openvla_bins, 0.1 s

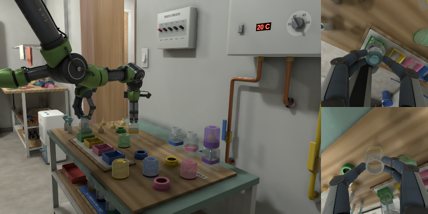R -131 55 1250, -2 98 18, 13 18 -97, 35, tips 0 -27 145, 12 25 146, -12 25 147. L -348 39 1180, 0 98 20, 86 10 -50, 33, tips 0 27 145, 12 -24 146, -12 -24 146. Base. Camera 400, 2 -98 -18

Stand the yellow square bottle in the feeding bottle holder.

127 117 124 128 124 127 39 128 129 128 128 128 128 128 127 128 128 128 128 128 128 128 62 128 129 128 128 128 128 128 128 128 128 128 128
